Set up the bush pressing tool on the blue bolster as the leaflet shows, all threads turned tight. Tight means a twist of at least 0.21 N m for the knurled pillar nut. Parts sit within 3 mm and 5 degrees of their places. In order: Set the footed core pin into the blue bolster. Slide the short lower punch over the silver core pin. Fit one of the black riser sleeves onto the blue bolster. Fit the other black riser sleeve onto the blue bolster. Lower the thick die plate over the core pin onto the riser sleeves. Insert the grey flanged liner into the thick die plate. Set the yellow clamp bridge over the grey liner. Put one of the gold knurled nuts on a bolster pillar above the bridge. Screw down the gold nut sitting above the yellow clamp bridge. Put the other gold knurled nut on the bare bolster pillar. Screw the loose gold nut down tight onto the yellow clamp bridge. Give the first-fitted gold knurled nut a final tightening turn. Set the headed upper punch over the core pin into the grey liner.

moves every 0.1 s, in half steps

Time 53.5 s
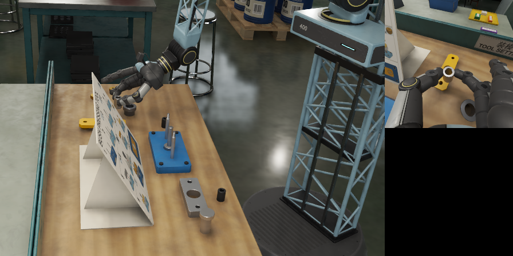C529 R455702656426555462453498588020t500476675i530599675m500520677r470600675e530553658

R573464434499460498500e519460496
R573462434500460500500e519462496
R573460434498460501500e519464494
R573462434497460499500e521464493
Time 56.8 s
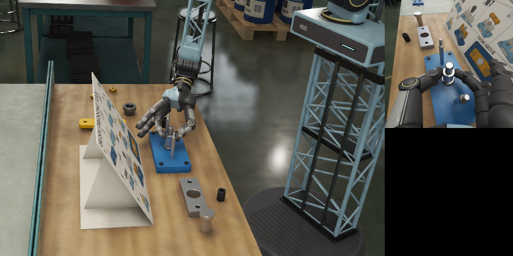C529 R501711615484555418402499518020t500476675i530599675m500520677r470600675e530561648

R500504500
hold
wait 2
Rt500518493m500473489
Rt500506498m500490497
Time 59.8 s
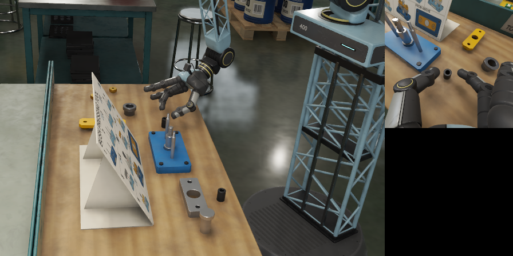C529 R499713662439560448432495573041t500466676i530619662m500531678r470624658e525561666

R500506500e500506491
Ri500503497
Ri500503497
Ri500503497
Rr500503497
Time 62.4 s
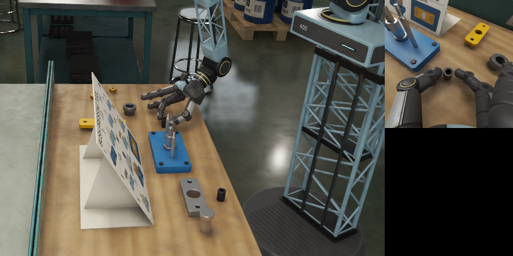C529 R497721660439560448432495573027t500473675i530621661m500523678r470621660e523569664

Rt500504501m500495500
Rt500504501m500495500
Rt500501500m500495500
Rt500504498m500492497r500503497
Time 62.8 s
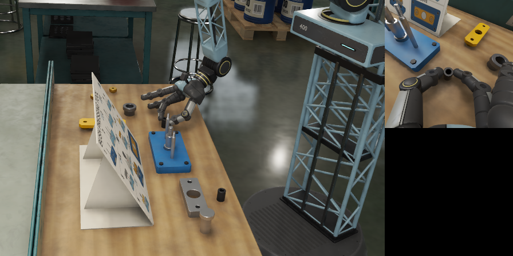C529 R497720660439560448432495573021t500475676i530621661m500519679r470621660e523569664

Rt500514495i500501499m500479491r500499500
Rt500523490i500497503m500467483r500496503
R502494499t500525489i500493505m500465481r500494505
R500480500i500493506m500465481r500495504
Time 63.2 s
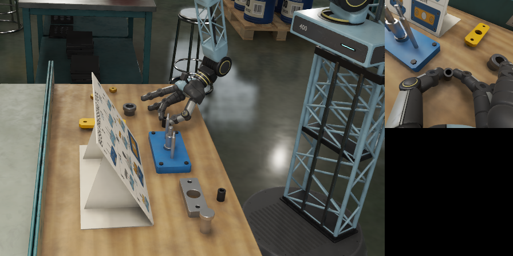C529 R497720660439560448432495573017t500477675i530615665m500518678r470613667e523569664

R502458499i500492505m500464481r500496503e513454490
R500434496i500492505e523430487
R502422478i500492505r500497502e532414484
R502420455i500492505e541412475
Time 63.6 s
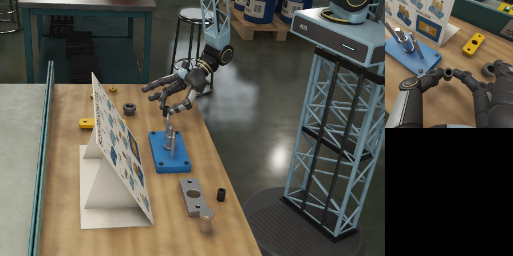C529 R497706657439560448432495573017t500477675i530606671m500518678r470609670e527556662

R505426435500498500500i500492504e548416462
R506432424e550420458
R506436421500498500500i500496502r500498501e553426459
R506436421500498500500i500495502e555428460
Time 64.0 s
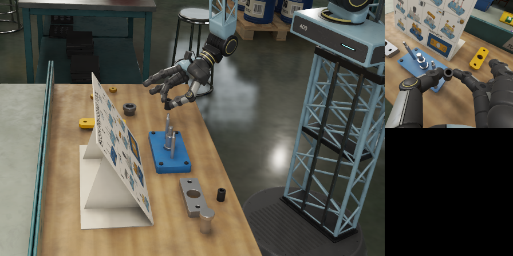C529 R498692642440560448431494573017t500477675i530598675m500518678r470607671e538540654

R506444424e553438464
R506460428500498500500r500497502e546454467
R505482447e527480474
R501506477500498500500e505504484
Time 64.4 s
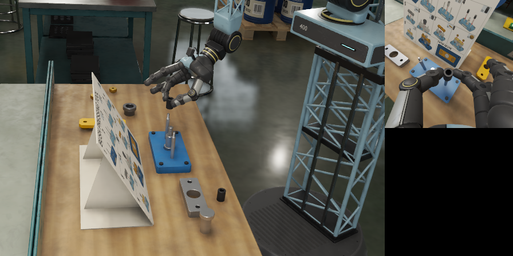C529 R500685629440561447431494572017t500477675i530595676m500518678r470604672e547530647

R500518496
R499516503
R500506500t500523490r500501499
hold
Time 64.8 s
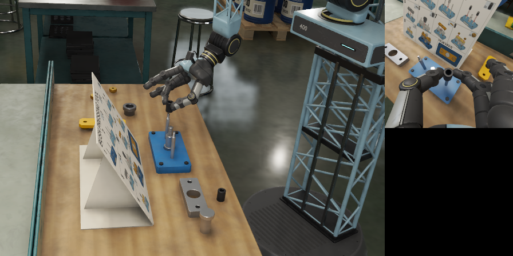C529 R499688629441561447430494572017t500477675i530595676m500518678r470604673e546533646

Rr500500499
Rr500498501
R501500502r500496502
Rr500495503
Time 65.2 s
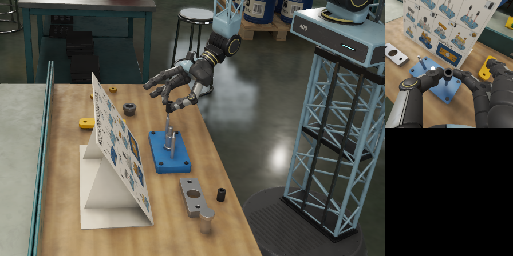C529 R499688629441561447430494572017t500477675i530595676m500518678r470601674e546533646

hold
hold
R498506501
R497512502
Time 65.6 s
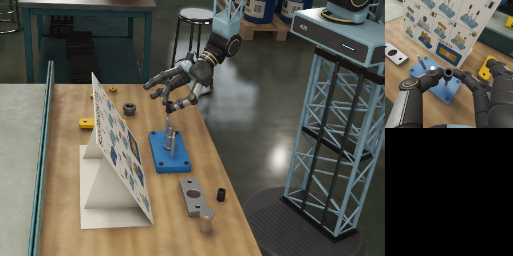C529 R499689629441561447430494572017t500477675i530595676m500518678r470598675e545533646

R497518502
R498518501
R500520500
R500522500
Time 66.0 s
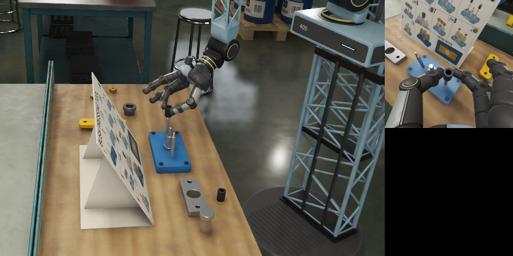C529 R499694629441561447430494572017t500477675i530595676m500518678r470598675e543537646

R500522500
R502522499
R502532499e485534490
R500544500e480546488
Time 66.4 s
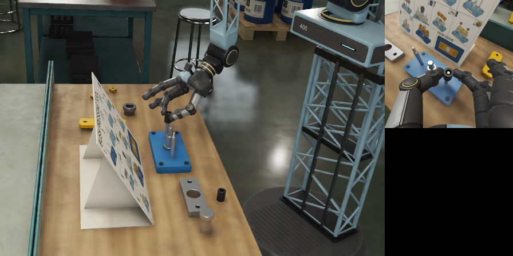C529 R499699629441561447430494572017t500477675i530595676m500518678r470598675e540543645

R500552500e477554488
R501554502e476556490
R501552502e479556491
R500548500e483550494
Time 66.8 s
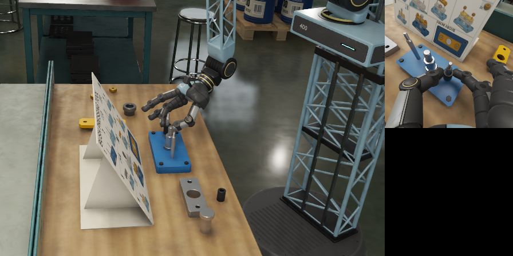C529 R499711629441561447430494571017t500477675i530595676m500518678r470598675e535555643

R500534500e487536498
R500516500e495518498
R501506502e497508499
Re501504497
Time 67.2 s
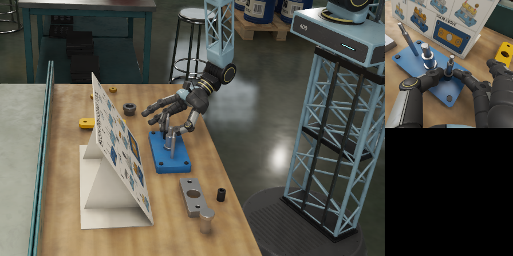C529 R499714629441560447430494571017t500477675i530595676m500518678r470598675e533560642

hold
hold
R500500500
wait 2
Rt500512496m500481492
R500500500498500501500t500499500m500499500
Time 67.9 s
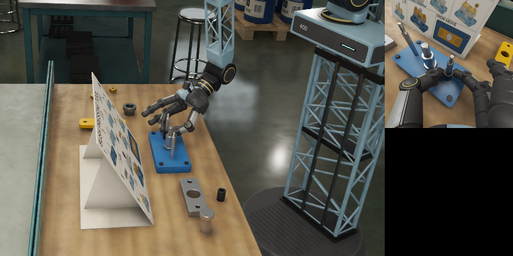C529 R499714629441560447430494572018t500477675i530595676m500518678r470598675e534560642

Rm500501500
hold
Rt500500499
R500498500t500499500m500500499
R500488500t500495500i500502499m500504500r500502499
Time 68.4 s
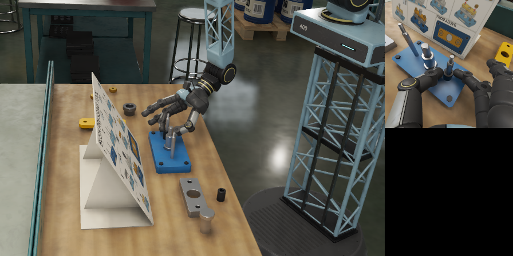C529 R499714629440560446430495572023t500475675i530595676m500521678r470598675e533560642

R500470500t500490500i500515492m500511500r500514492
R500442500i500517491m500511500r500515491
R500418500t500495500i500516490m500507500r500513492e533414509
R502402499t500499500i500515489m500502500r500506495e545398511
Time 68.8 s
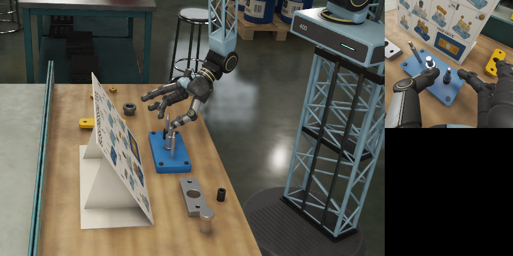C529 R499701629440560447430495572041t500466675i530612666m500531678r470613667e537549644

R510402492i500513491r500511491e552398512
R537434472500502500500r500509493e549430489
R565474452500504500500i500505496r500508493e540472457
R581508436500506500500e529508433
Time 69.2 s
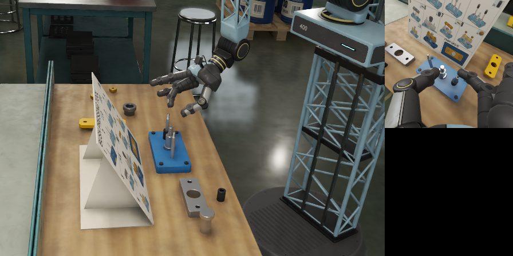C529 R506690624440560448432495573041t500466675i530623658m500531678r470622659e547534641

R582520429498506501500r500503497e528524423
R580526426498508501500r500505496e530532419
R576528423500508500500e535532419
R571526417500506500500r500503497e540530420
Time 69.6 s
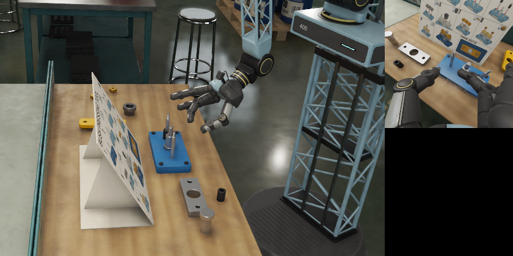C529 R523694609437560451435495576041t500466675i530624657m500531678r470624657e554540625

R564526414498506501500e544528423
R558526411498506501500e549528427
R553526406500506500500
R548526402500506500500
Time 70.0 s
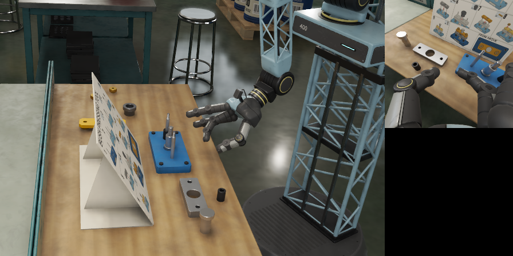C529 R536700588434559453439495579041t500466675i530624657m500531678r470625656e564545610

R541524401500508500500
R536524400500508500500
R530524398500506500500e550522449
R524530407500504500500e543528453
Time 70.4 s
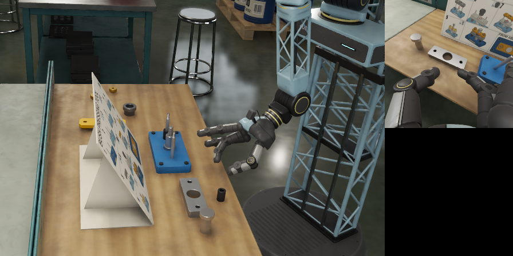C529 R543706567432559457444495582041t500466675i530624657m500531678r470625656e574550599

R516534422500504500500e531534462
R509534454
R502528483
R500520500
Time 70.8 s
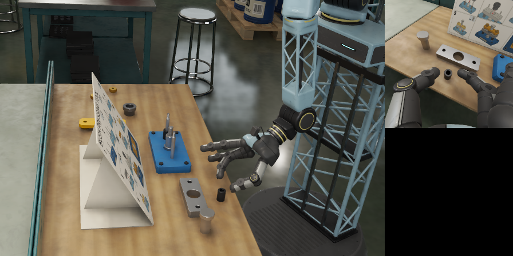C529 R545712559431559458445495583041t500466675i530624657m500531678r470625656e578557593

R499512503
hold
hold
hold
hold
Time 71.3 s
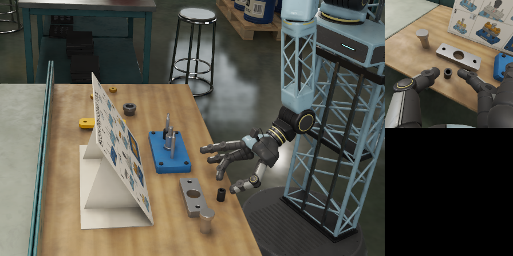C529 R545713559431559458445495583041t500466675i530624657m500531678r470625656e578558593

R500500500
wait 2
R494508497
R486518492
R484524493
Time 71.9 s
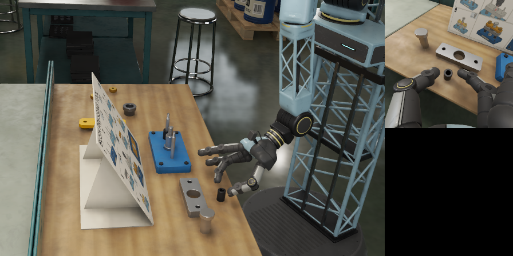C529 R544715558431559458445495583041t500466675i530624657m500531678r470625656e577560592

R488526495
R495522498
R500518500
R500510500
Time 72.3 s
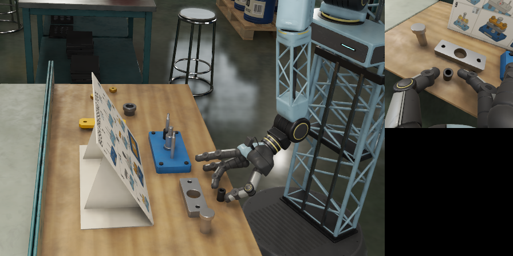C529 R542720558431559458445495583041t500466675i530624657m500531678r470625656e576565591

R500506500
hold
R500502500
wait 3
Rt500502500m500497500
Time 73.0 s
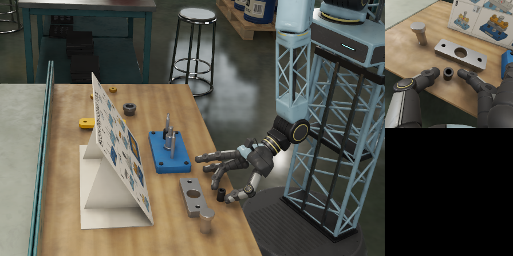C529 R542721558431559458445495583041t500467675i530624657m500531678r470625656e575566591

Rt500504500m500495500
hold
Rt500504500m500495500
Rt500503500m500495500
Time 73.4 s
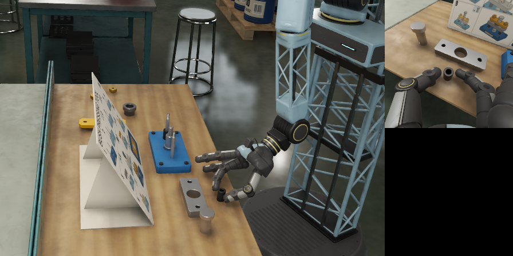C529 R542721558431559458445495583031t500471675i530624657m500525678r470625656e575566591

Rt500503501
Rt500503501m500495500
Rt500504500m500496500
Rt500505500m500495500
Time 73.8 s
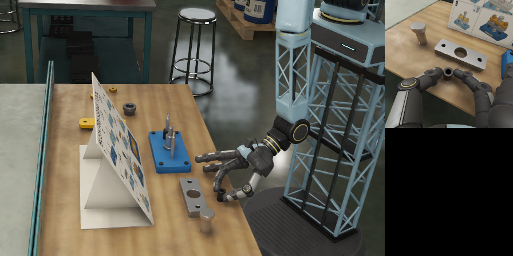C529 R542721558431559458445495583023t500474676i530624657m500520678r470625656e575566591

Rt500505500m500495500
Rt500504499m500494498r500499501
Rt500512495i500495505m500480491r500494505
Rt500521491i500493506m500468483r500493506
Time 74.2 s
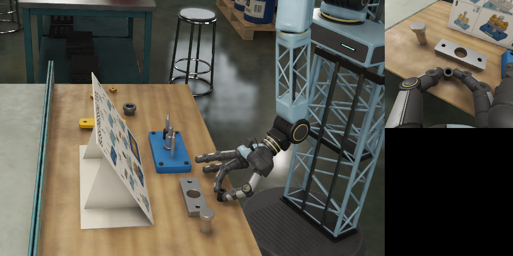C529 R542721558431559458445495583019t500476676i530624658m500518678r470624658e575566591

Rt500523490i500493506m500465481r500493506
R501490502500502500500t500523490i500492506m500465481r500492506
R501476502500506500500i500492506m500465482r500492506
R494460506500514500500i500492506r500492506
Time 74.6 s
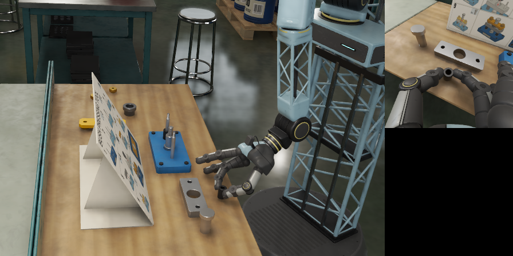C529 R542718558430559460447495585017t500478675i530613667m500518677r470613666e576564592

R484448516500524500500i500492505r500492505
R471446530500532500500i500493505r500492505e514448513
R462452542500536500500i500495503r500492505
R457460547500536500500i500496502r500492504
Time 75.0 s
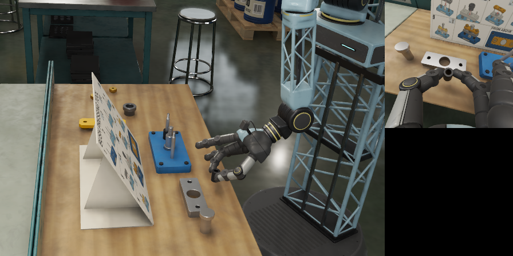C529 R536708565423559476467495594017t500478675i530605672m500518677r470603673e578554595

R454462549500538500500i500499500
R454460549500538500500i500498501
R456460548503538501500i500496502r500496502
R453460547503538501500
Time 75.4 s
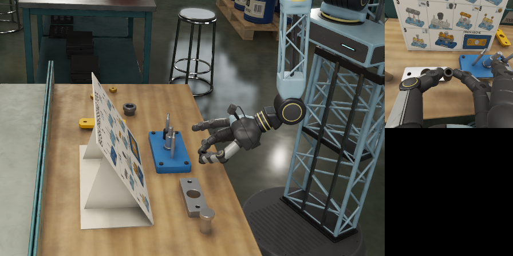C529 R526700575419559497493495600017t500478675i530601674m500518677r470597675e576546599

R451460548500538500500
R451460548500538500500i500497501
R452460550500538500500
R451460548501538502500i500497501r500499500
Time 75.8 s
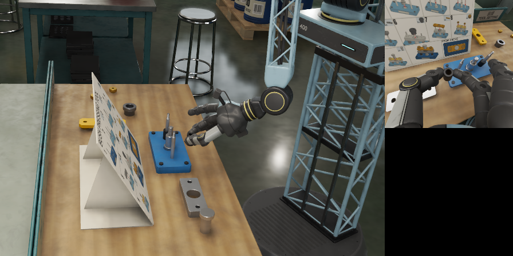C529 R516691586422559519520496598017t500478675i530597675m500518677r470595676e573540605

R451460548501536502500i500497501
R453466547502536499500
R455476546500536500500
R463492537500530500500
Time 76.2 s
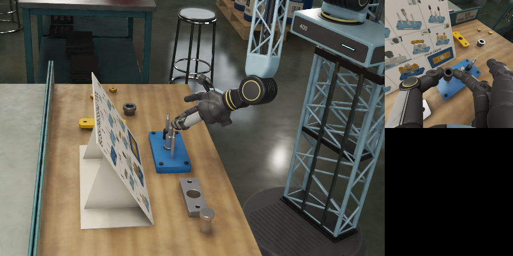C529 R507685596429559538544495589017t500478675i530595676m500518677r470594676e569537611

R479510521500520500500
R492518507501510502500
R500516500501506502500
R500508500
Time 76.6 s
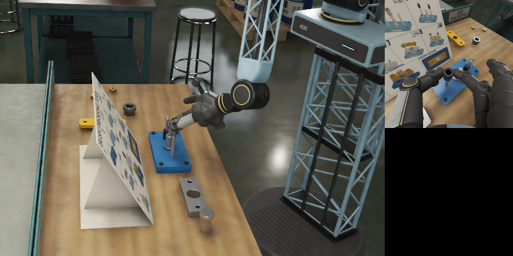C529 R505689597432559544551495586017t500478675i530595676m500518677r470594676e566541611

hold
hold
hold
hold
hold
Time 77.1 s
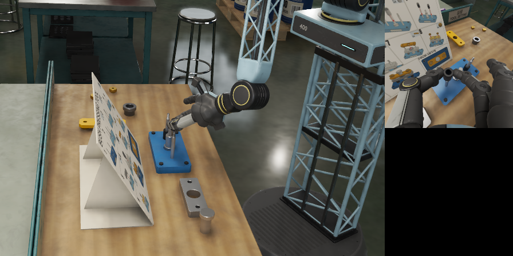C529 R505689598432559544551495586017t500478675i530595676m500518677r470594676e566542611

R500506500501500497500
R501514502
R501520502
R501520502
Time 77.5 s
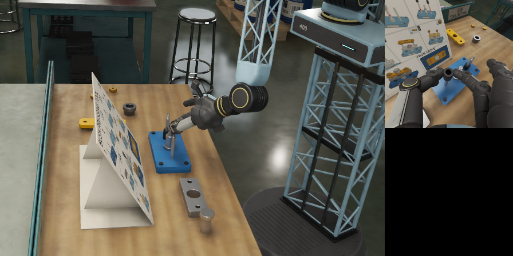C529 R505692598433559544551494586017t500478675i530595676m500518677r470594676e565544610

R500520500
R500520500
R500522500
R500524500
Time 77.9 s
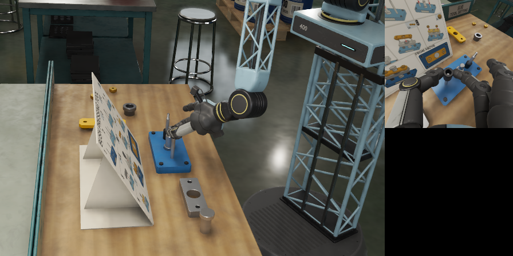C529 R505696598433559544551494586017t500478675i530595676m500518677r470594676e564547609

R500532500
R500542500
R500552500
R500554500
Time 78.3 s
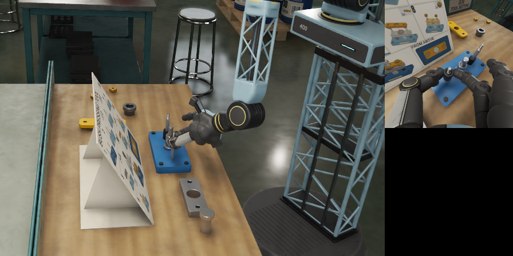C529 R505704598433559544551494586017t500478675i530595676m500518677r470594676e562555606

R503554501
R500548500
R500534500
R500518500
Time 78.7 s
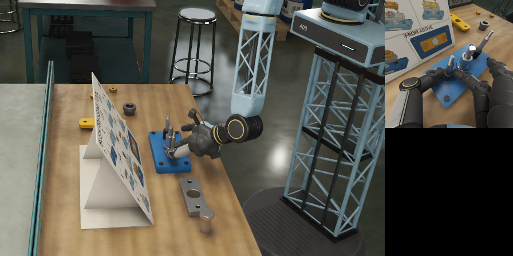C529 R505714598433559544551494586017t500478675i530595676m500518677r470594676e561564603

R500506500
hold
R500502500
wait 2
Rt500517494m500472487
Rt500506498m500490496
Rt500499500m500500501
Rm500501500
Rt500499500
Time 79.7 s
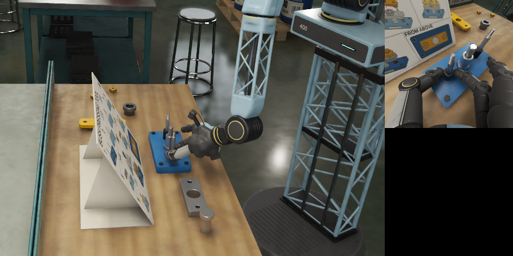C529 R505715598433559544551495586020t500477675i530595676m500520678r470594676e561564603

R501498502t500499500m500500499
R501486502t500497500m500502499
R500468500t500492500i500510495m500508500r500510495
R498446501500496500500t500488500i500519489m500512500r500519489
